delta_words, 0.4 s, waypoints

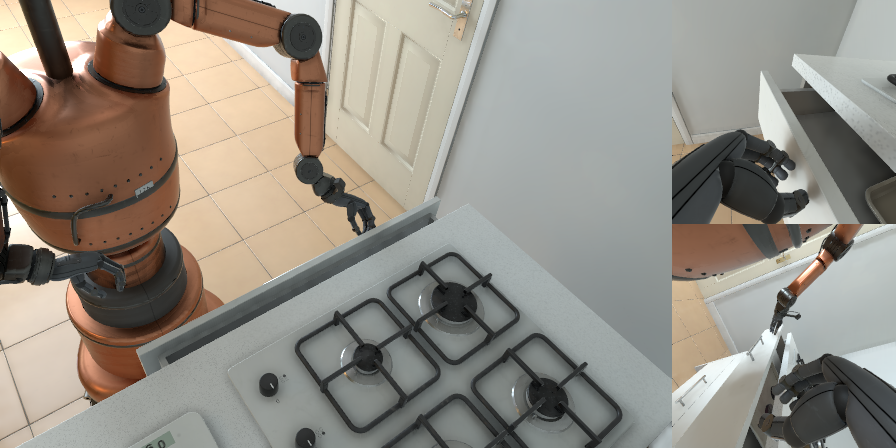R -361 858 573, 44 89 -12, 77 -31 56, 22, tips 13 22 104, 18 56 105, 3 57 105, -10 57 102. L 157 983 860, 34 59 -73, -78 -27 -57, 22, tips 12 -22 104, 18 -58 106, 3 -57 105, -10 -57 102. Camera 1839, 6 74 67, 100 -9 0

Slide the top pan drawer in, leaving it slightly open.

R right 0 open 1t500500500i500501500m500500500r500500500 L right 34 up 1 near 49 tipaway 0 close 1t500500500i501501499m500500500
